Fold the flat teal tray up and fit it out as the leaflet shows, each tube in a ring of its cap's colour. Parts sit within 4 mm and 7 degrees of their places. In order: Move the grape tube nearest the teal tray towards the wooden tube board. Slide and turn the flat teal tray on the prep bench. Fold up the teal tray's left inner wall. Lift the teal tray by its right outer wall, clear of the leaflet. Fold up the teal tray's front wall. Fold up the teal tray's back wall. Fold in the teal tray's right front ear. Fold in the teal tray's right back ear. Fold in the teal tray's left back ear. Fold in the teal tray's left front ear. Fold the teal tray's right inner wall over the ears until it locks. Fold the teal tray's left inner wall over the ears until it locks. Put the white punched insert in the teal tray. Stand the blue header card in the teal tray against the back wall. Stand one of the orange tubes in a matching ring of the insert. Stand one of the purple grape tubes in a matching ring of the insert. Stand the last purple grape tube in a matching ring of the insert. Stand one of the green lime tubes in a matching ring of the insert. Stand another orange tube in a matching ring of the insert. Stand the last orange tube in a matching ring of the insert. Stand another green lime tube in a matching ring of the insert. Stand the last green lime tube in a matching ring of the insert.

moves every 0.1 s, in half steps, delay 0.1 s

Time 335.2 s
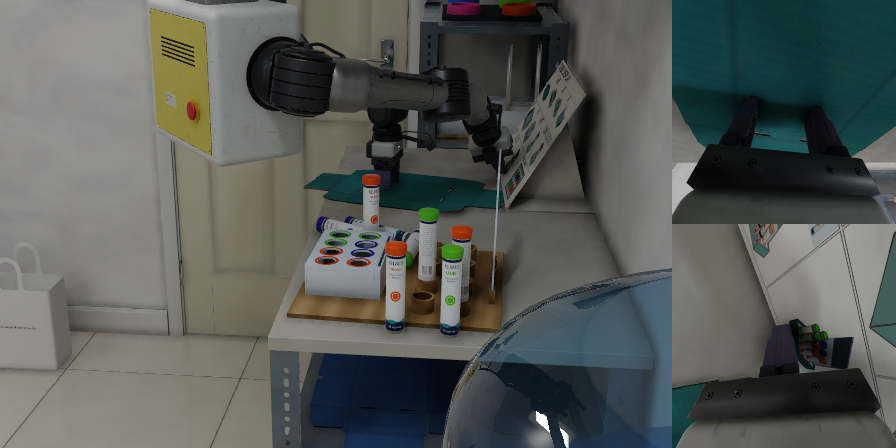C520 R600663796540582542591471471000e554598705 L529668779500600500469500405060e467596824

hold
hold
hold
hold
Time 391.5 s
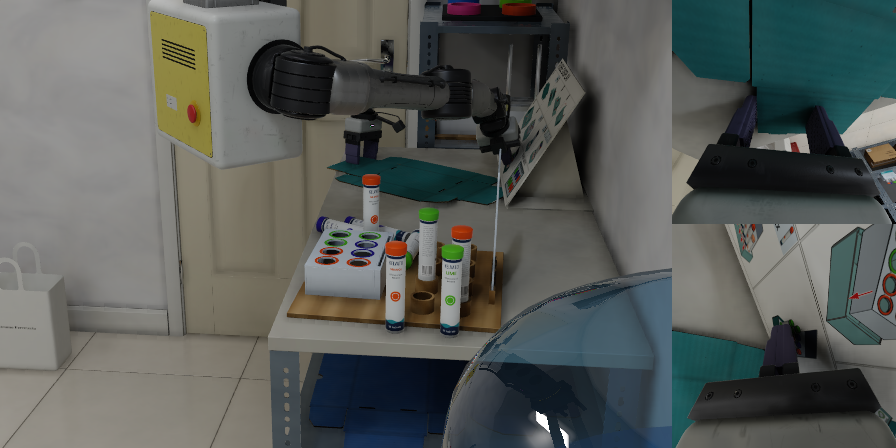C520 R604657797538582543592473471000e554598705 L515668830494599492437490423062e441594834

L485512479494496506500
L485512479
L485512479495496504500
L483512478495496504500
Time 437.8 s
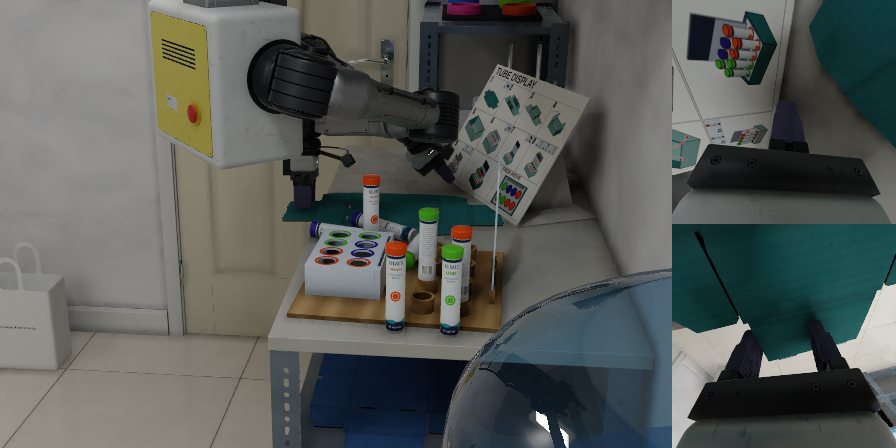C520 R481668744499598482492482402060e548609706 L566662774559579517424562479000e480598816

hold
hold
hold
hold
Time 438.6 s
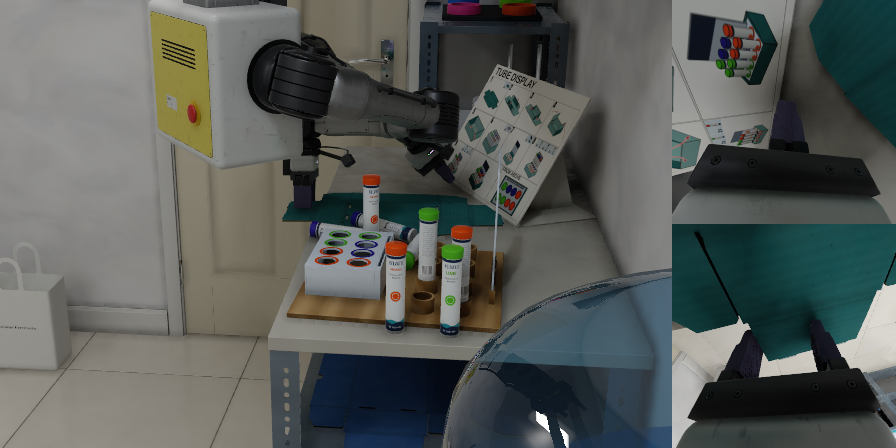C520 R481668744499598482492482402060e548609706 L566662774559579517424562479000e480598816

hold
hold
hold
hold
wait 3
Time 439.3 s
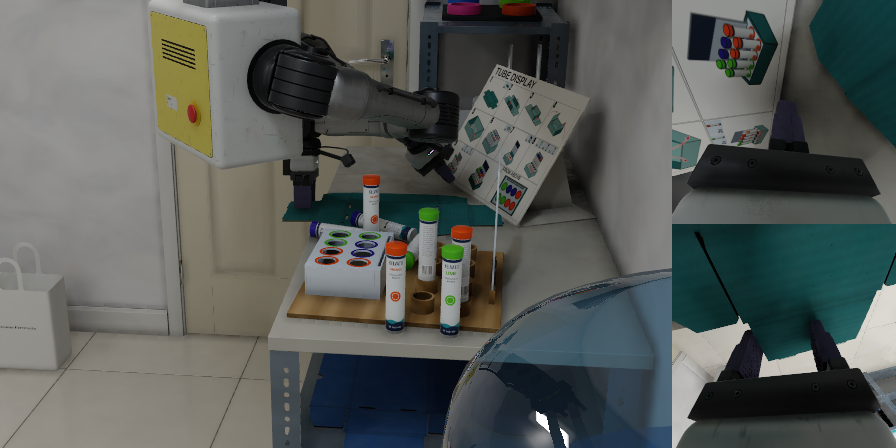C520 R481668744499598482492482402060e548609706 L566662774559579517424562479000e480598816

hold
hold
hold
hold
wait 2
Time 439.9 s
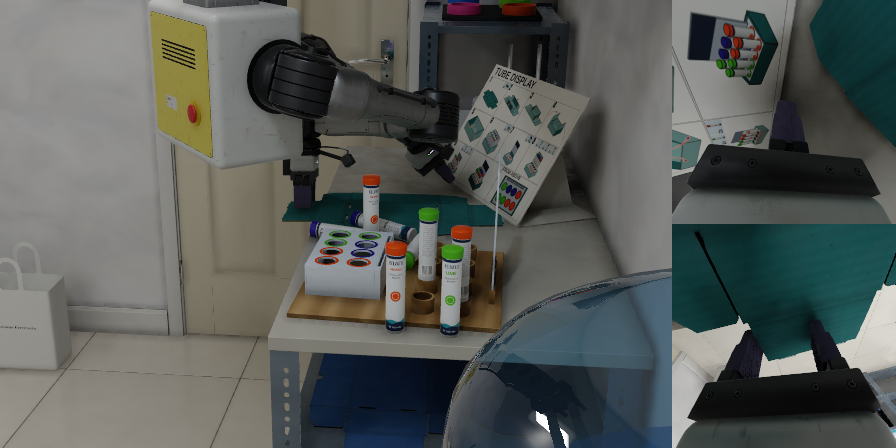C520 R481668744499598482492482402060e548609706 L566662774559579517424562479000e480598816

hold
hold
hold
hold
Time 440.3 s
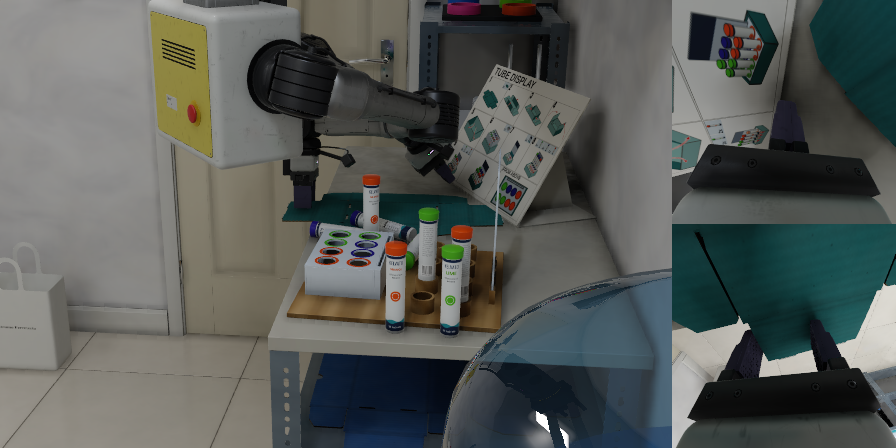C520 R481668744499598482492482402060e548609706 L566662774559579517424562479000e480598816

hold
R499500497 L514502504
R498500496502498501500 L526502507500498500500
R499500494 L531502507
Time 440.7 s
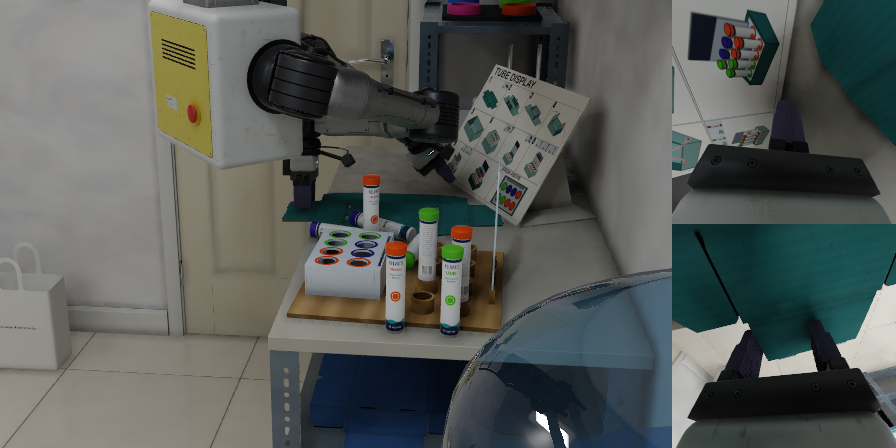C520 R481668743499598483492483402060e549609706 L568663774559579517424562478000e482598814

R500502493500498500500 L525502509
R497502493500498500500 L517502511500502500500
R497500493500498500500 L513500513500504500500
R497500493500498500500 L515498514501504498500
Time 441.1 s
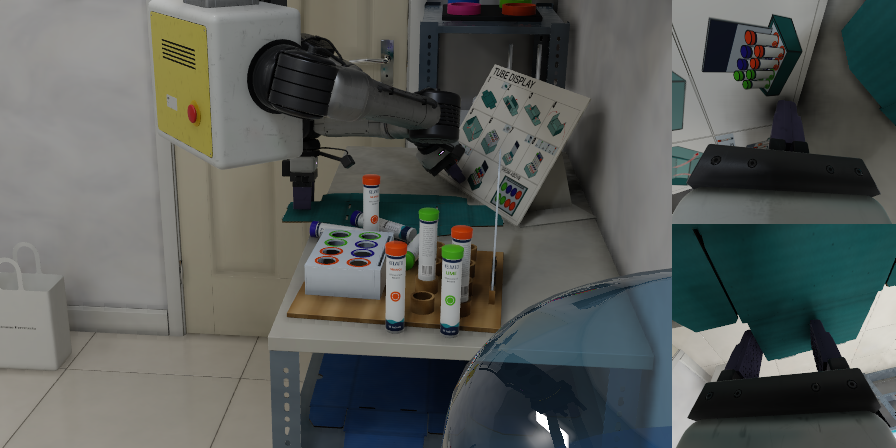C520 R481669742499599483494483402061e549609706 L572663776559579516424561479000e483598813

R500500493500496500500 L518498516501504498500
R501500491 L521498520501506498500
R500500488499498502500 L524498522
R498502487499498502500 L527498524502504497500
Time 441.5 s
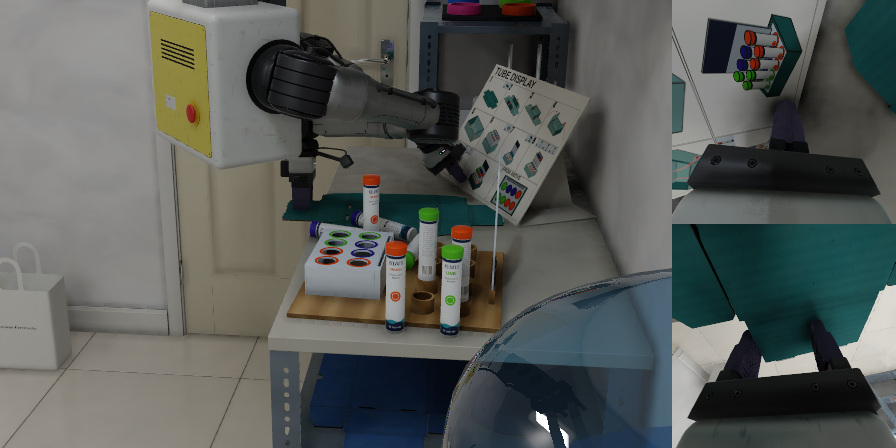C520 R480669742499599485496484401062e549609705 L574663777560579513423561481000e483597813

R500502486 L531498526502504497500
R500500486498498499500 L533498527502506497500
R501500484497498501507 L534498528
R501500487497498501500
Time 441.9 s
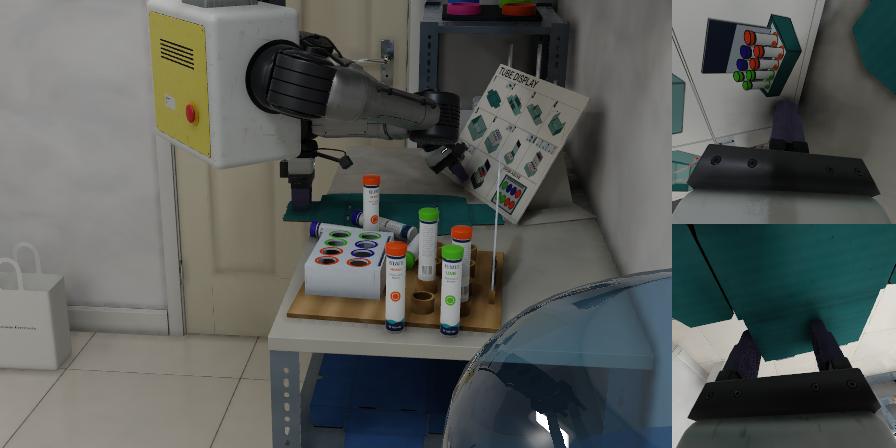C520 R480669741500599486497486401063e550609705 L575663779560580511422561484000e483596813

hold
hold
L520498513502502497500
hold
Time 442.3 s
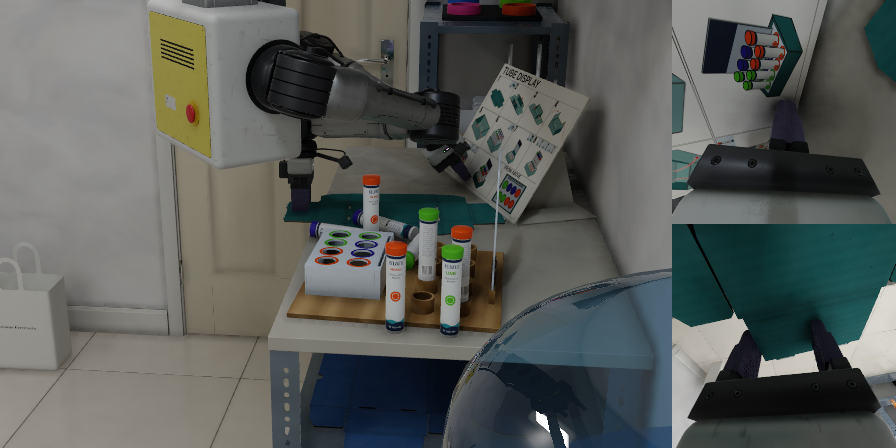C520 R480669740499599485498485401062e549609705 L577663781560579511422561484000e484596813

hold
hold
R503500495
hold
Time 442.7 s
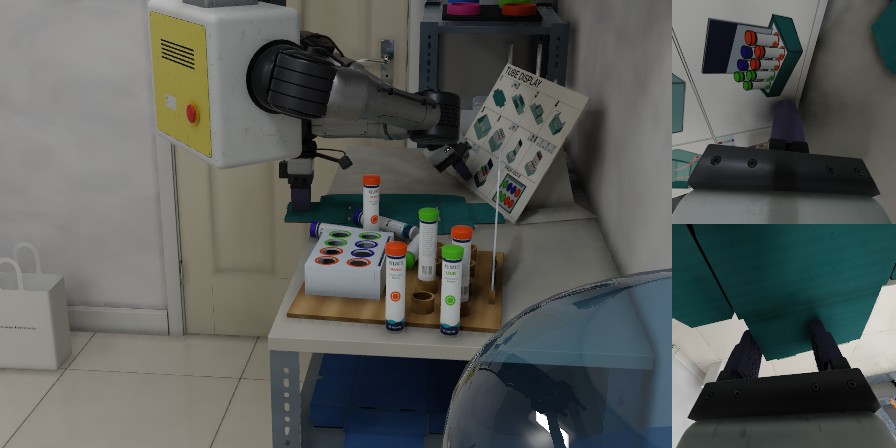C520 R480669740499599485498485401061e549609705 L577663781560579511422561485000e484596813

hold
hold
hold
hold
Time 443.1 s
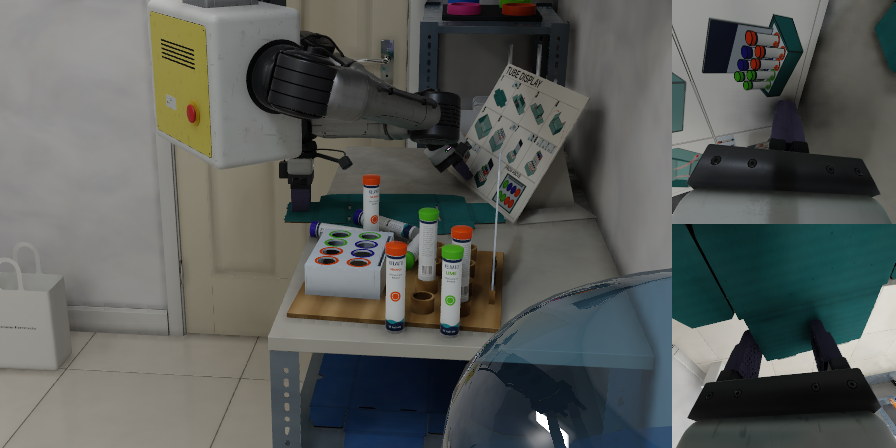C520 R480669740499599485498485401061e549610705 L578663781560579511423561485000e484596813

hold
hold
hold
hold
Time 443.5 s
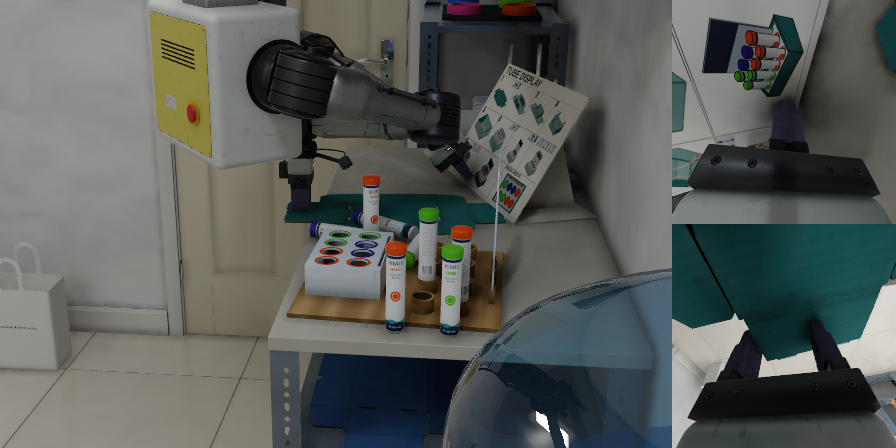C520 R480669740499599485498485401061e549610705 L578663781560579511423562485000e484596813

hold
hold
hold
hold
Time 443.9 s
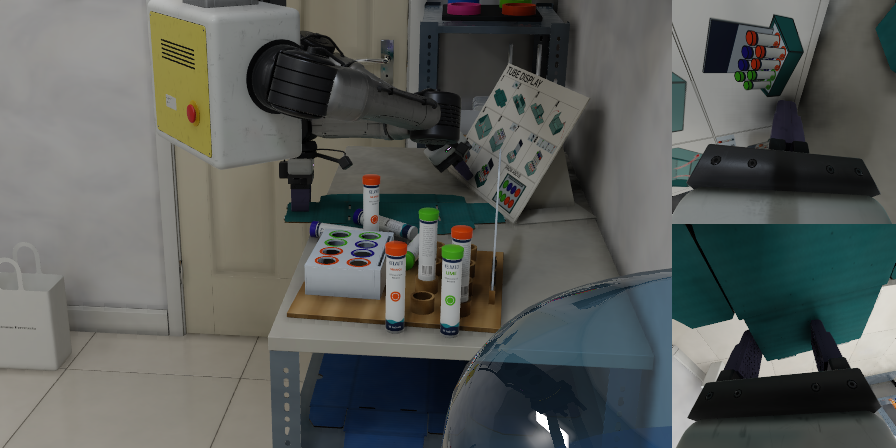C520 R480669740499599485498485401061e549610705 L578663781561579511423562485000e484596813

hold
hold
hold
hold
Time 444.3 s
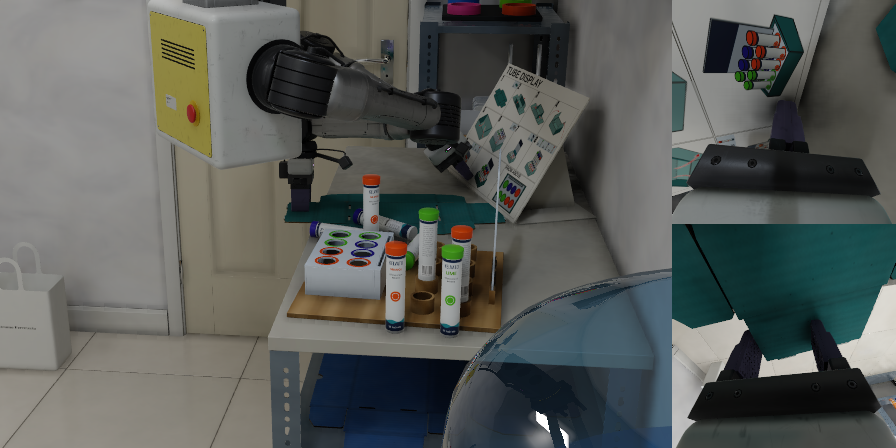C520 R480669740499599485498485401061e549610705 L578663781561579511423562485000e484596813

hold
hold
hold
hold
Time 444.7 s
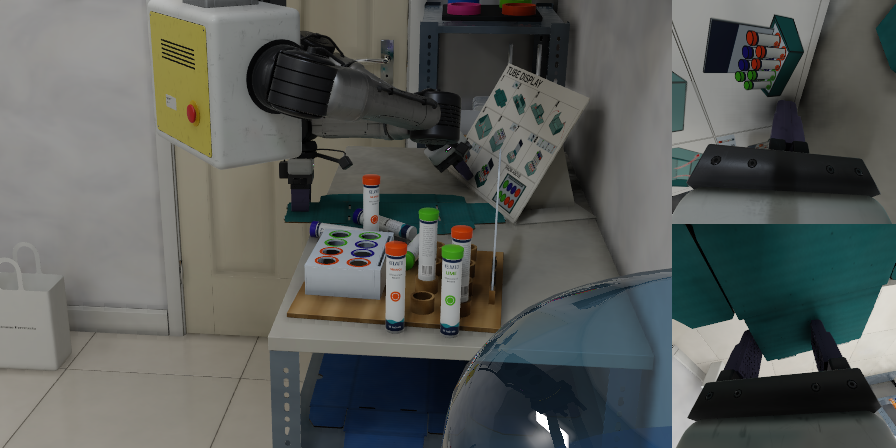C520 R480669740499599485498485401061e549610705 L578663781561579511423562485000e484596813

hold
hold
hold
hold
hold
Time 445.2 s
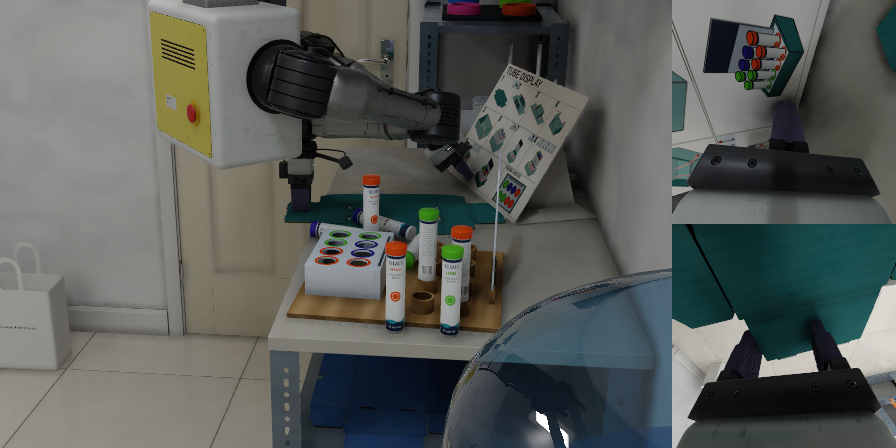C520 R480669740499599485498485401061e549610705 L578663781561579511423562485000e484596813

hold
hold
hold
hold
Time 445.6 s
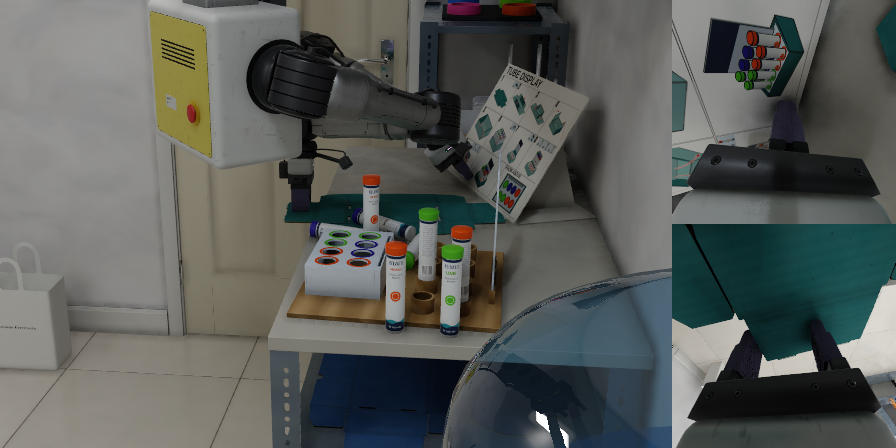C520 R480669740499599485498485401061e549610705 L578663781561579511423562485000e484596813

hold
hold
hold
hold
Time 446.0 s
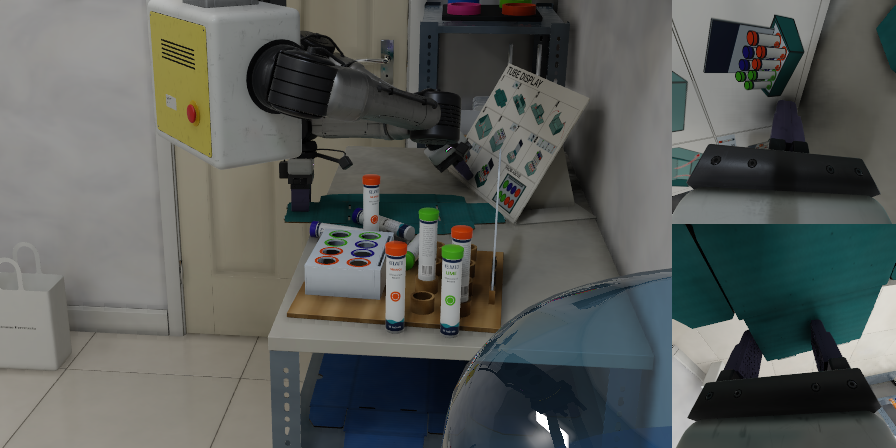C520 R480669740499599485498485401061e549610705 L578663781561579511423562485000e484596813

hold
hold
R503500495 L510500504
R501500494 L511500505
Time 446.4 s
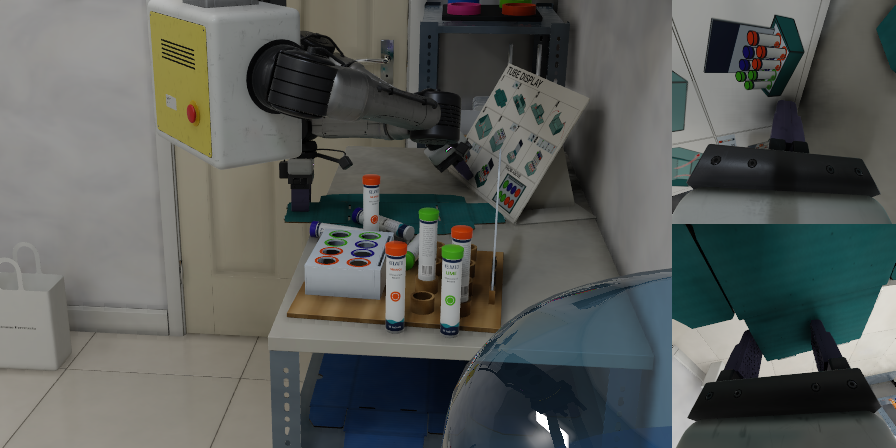C520 R480669740499599485498485401061e549610705 L578663781561579511423562485000e484596813

R503500492 L512500503
L514500504
hold
R503500495
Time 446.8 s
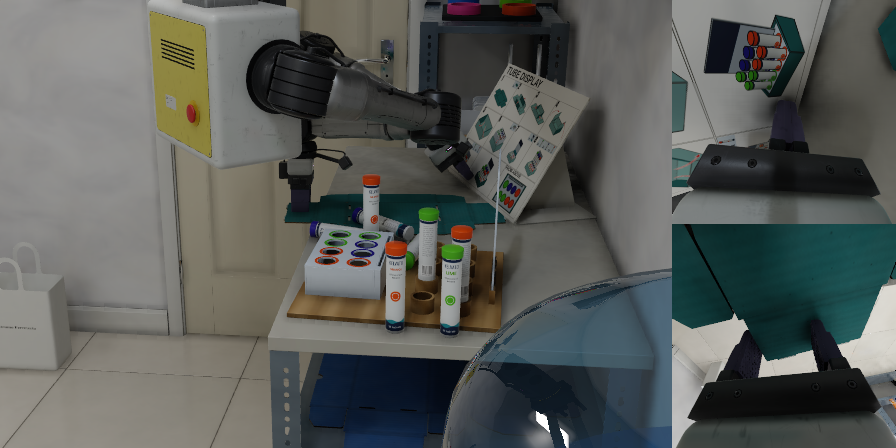C520 R479669739499599485498485401061e550610705 L578663781560579511422561485000e484596813

hold
hold
hold
hold
hold
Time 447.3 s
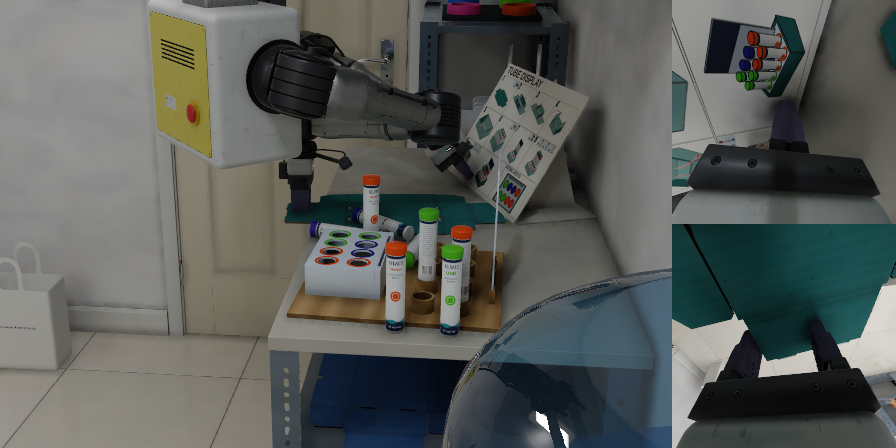C520 R479669739499599485498485401061e550610705 L578663781561579511423562485000e484596813

hold
hold
hold
hold
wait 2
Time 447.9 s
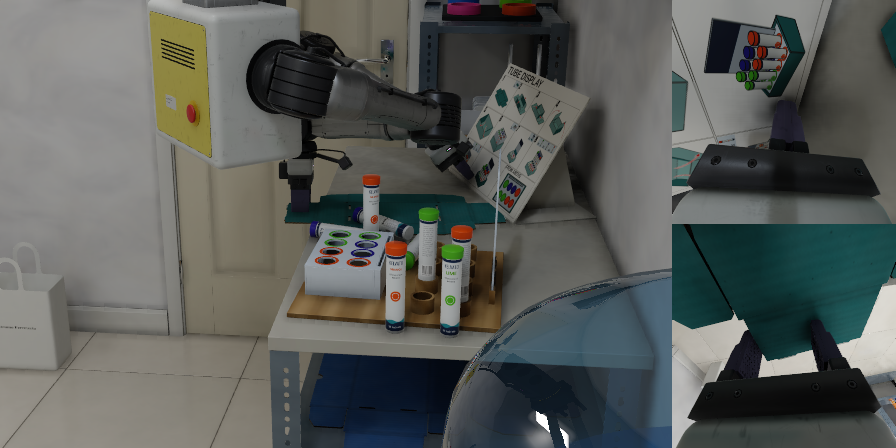C520 R480669739499599485498485401061e550610705 L578663782561579511423562485000e484596813

hold
R503500495 L512502503
R503500492 L515502502
hold
R503500492 L517500503e509496494
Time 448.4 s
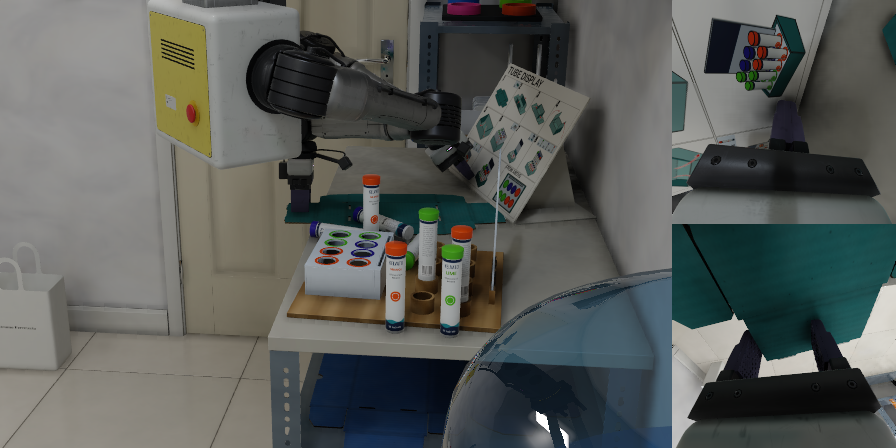C520 R479669739499599485498485401061e550610705 L579663782560579511423561485000e484596812

Le509496494
hold
R504500493
hold
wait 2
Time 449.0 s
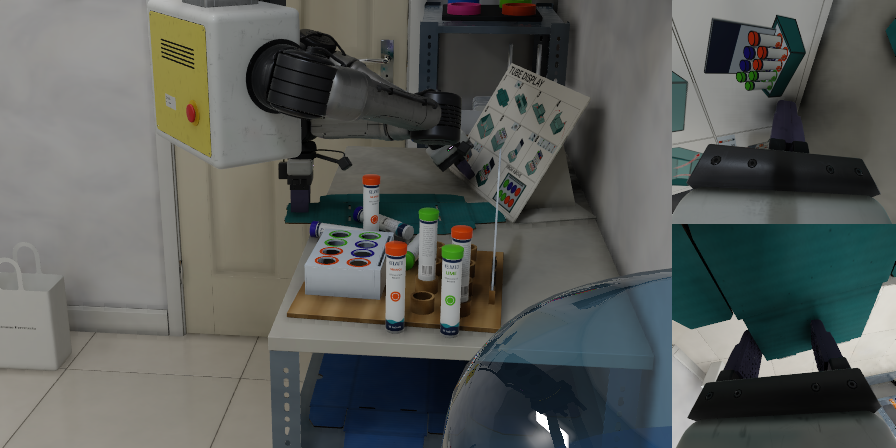C520 R479669739499599485498485401061e550610705 L579662782560579511423562486000e485595812

hold
hold
hold
hold
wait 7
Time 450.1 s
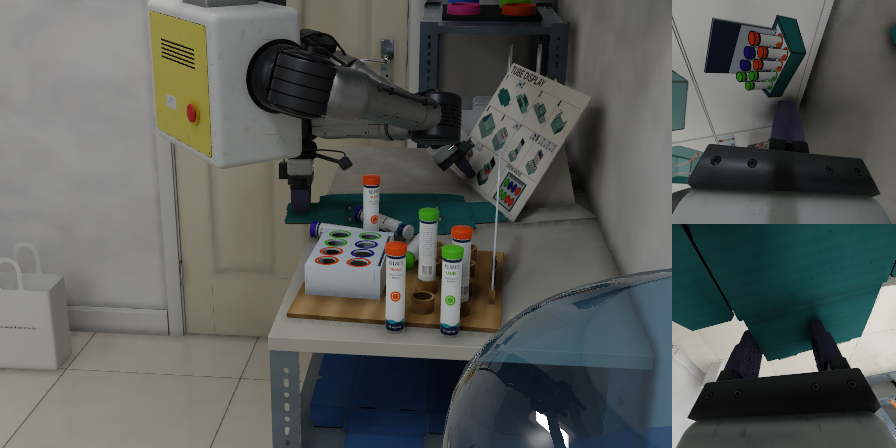C520 R480669739499599485498485401061e550610705 L579662782561579511423562486000e485595812

hold
R501500494 L510508499
R500500493 L510508499
R499500490 L512506500
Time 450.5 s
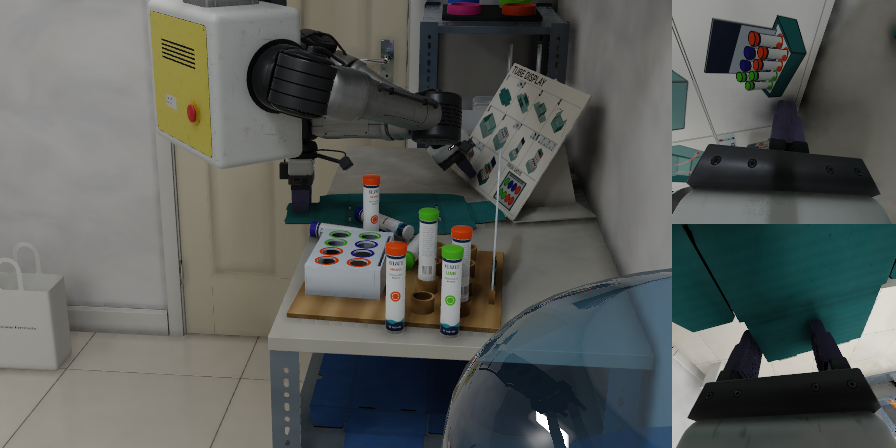C520 R480669738500599484498484401061e550610704 L580662782561578511423562486000e485595812

L512506500
hold
R500500493
hold
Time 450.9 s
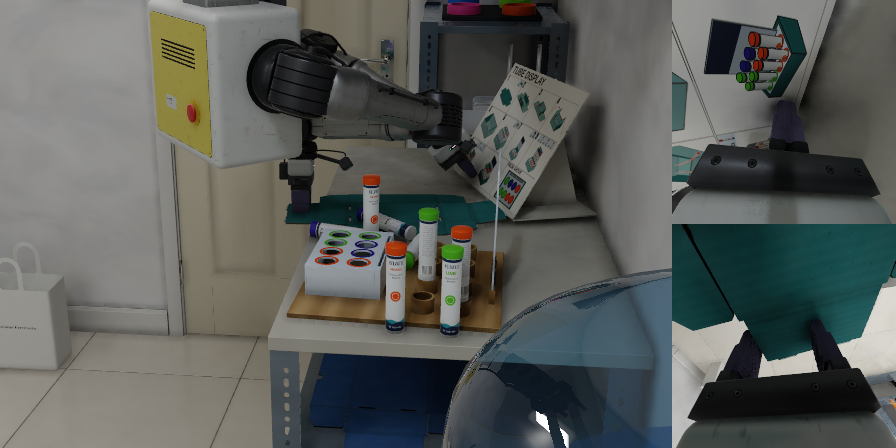C520 R480669738500599485498485401061e550610704 L581662782561578511423562485000e485595812

hold
hold
hold
hold
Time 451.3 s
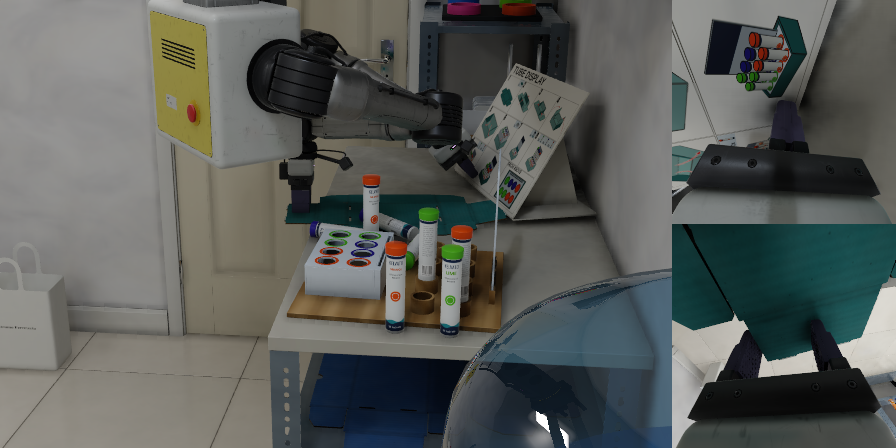C520 R480669738500599485498485401061e550610704 L581662782561578511423562485000e485595812

hold
hold
hold
hold
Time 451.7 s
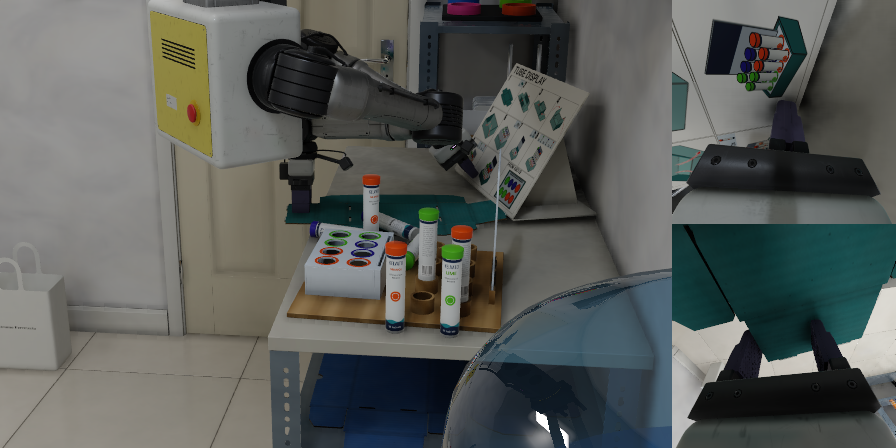C520 R480669738500599485498485401061e550610704 L581662782561578511423562485000e485595812

hold
hold
hold
hold
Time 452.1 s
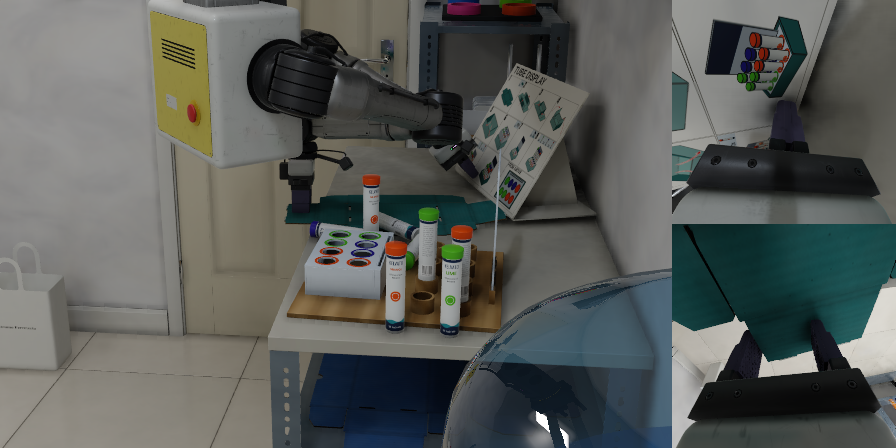C520 R480669738500599484498484401061e550610704 L581662782561578511423562485000e485595812

hold
hold
hold
hold
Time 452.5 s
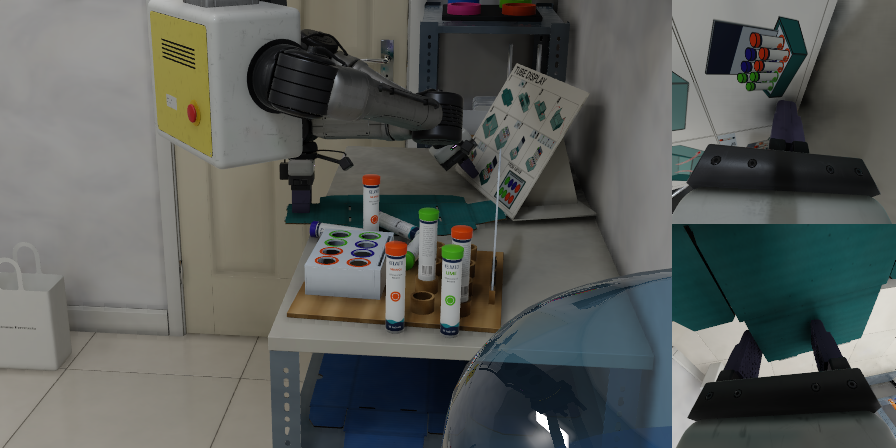C520 R480669738500599485498485401061e550610704 L581662782561578510423562486000e485595812

R499500494 L506508506
L506508506
R498500492 L509508505
hold
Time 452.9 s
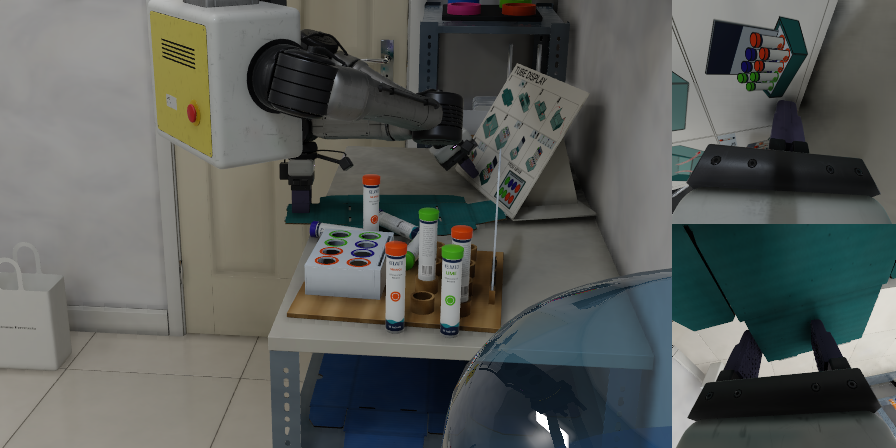C520 R480669737500599485498485401062e550610704 L581662782561578510423562486000e486595811

hold
hold
hold
hold
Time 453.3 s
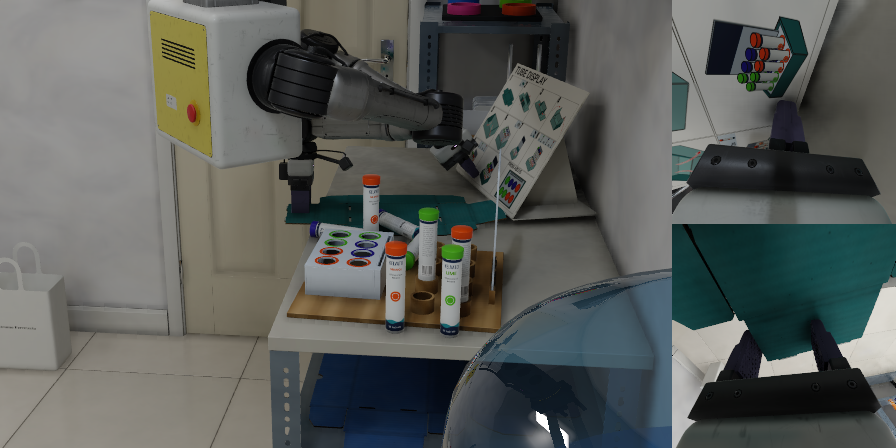C520 R480669737499599485498485401062e550610704 L582662782561578510423562486000e486595811

hold
hold
hold
L506510506
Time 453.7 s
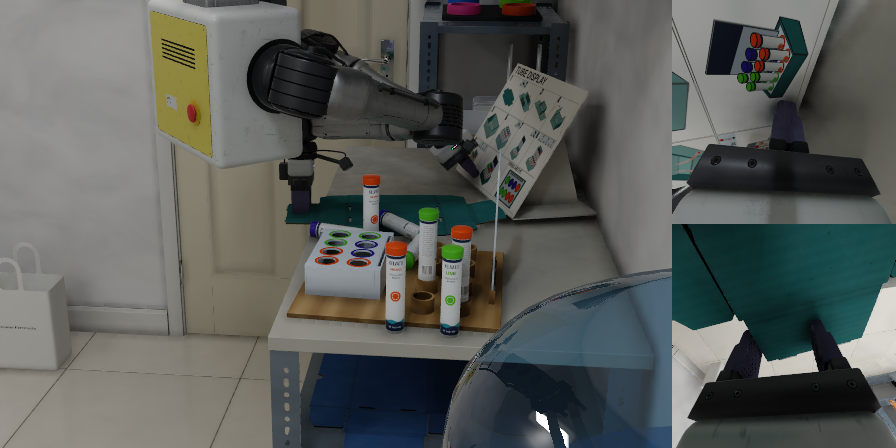C520 R480669737500599485498485401062e550610704 L582662782561578510423562486000e486595811

hold
hold
hold
hold
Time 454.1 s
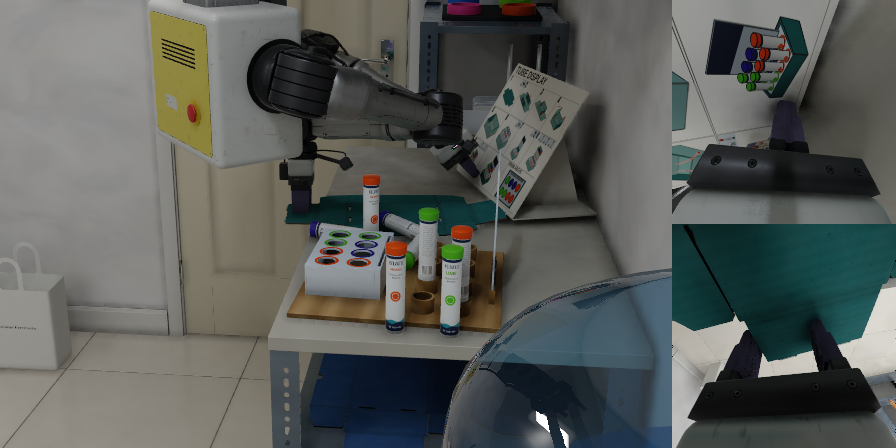C520 R480669737500599485498485401062e550610704 L582662782562578510423562486000e486595811

hold
hold
hold
hold
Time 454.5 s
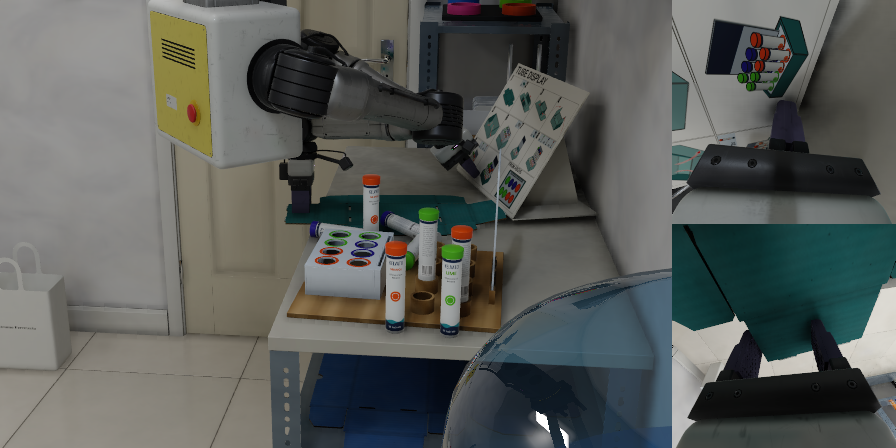C520 R480669737500599485498485401061e550610704 L582662782562578510423562486000e486595811

hold
hold
R500500493 L507508507
R498500492
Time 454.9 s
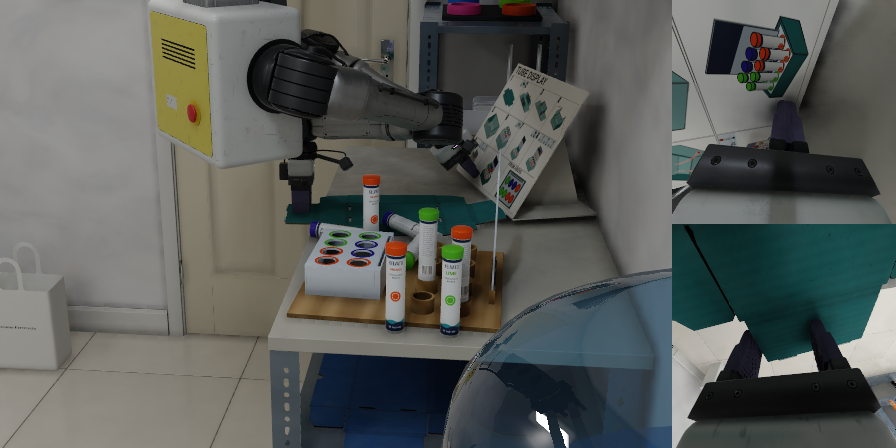C520 R480669737500599485498485401062e550610704 L582662782561578510423562486000e486595811

R498500492 L509508508
R498502492
R501502491 L509510508
hold
